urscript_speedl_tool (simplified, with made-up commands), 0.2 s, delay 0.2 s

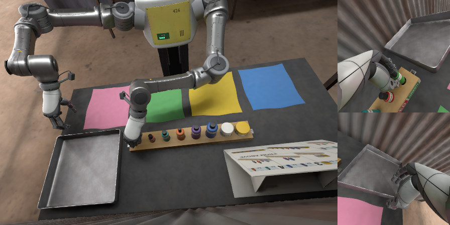R -508 587 335, 0 100 0, -19 0 -98, 59, tips 12 13 134, 25 88 135, 7 89 135, -11 44 71. L -228 675 261, -6 100 3, 36 0 93, 15, tips 16 -33 134, 25 -69 135, 6 -61 134, -11 -46 60. Base. Camera 759, -11 86 49, 99 12 0

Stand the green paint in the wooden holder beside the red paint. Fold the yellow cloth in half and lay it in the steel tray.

right: speedl(in_tool([0.000, 0.000, 0.000, 0.00, 0.00, 0.00]), a=5)
right: rq_move(109)
right: set_thumb([0.000, 0.000, 0.000])
right: set_index([0.000, 0.000, 0.000])
right: set_middle([0.000, 0.000, 0.000])
right: set_ring([0.000, 0.000, 0.000])
left: speedl(in_tool([-0.001, 0.000, 0.022, 0.00, 0.00, 0.00]), a=5)
left: rq_move(253)
left: set_thumb([0.000, 0.000, 0.000])
left: set_index([0.000, 0.000, 0.000])
left: set_middle([0.000, 0.000, 0.000])
left: set_ring([0.000, 0.000, 0.000])
set_base([0.000, 0.000, 0.00])
